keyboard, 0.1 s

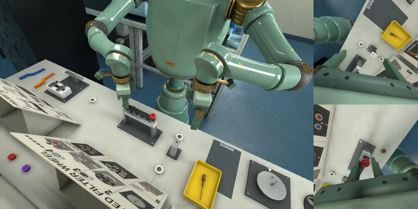R -104 493 471, 1 100 1, -16 -1 99, 31. L 155 430 371, -1 100 -1, -14 -1 -99, 110. Base. Camera 642, 4 73 69, 100 -5 0

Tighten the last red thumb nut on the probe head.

R> q12
